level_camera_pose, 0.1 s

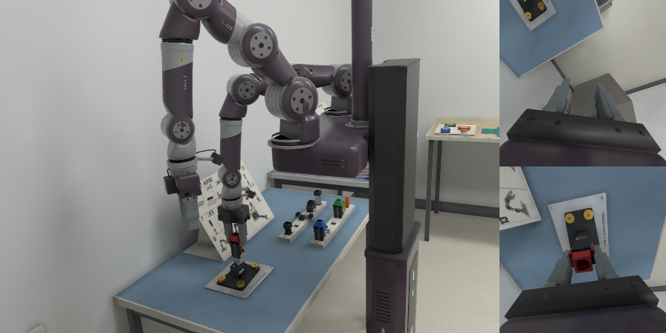R -93 618 1232, 1 100 1, 87 -1 -50, 41. L -172 390 899, 1 100 1, 37 1 -93, 48. Base. Camera 762, -2 29 96, 100 8 0
R477654558501600501587499450041 L457597475501600501537501407048 B500500500

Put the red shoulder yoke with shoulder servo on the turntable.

R477656558501600501587500450020
